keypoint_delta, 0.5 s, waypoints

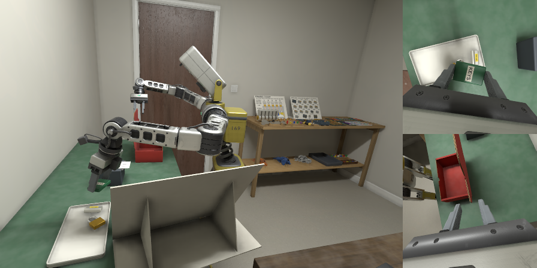R -397 283 1427, 10 84 -53, -98 0 -18, 40. L -324 381 663, -34 94 4, 16 1 99, 67. Base. Camera 517, 2 28 96, 100 -6 0

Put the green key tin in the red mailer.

R500500500 L542500677538499511486502555 B500500500
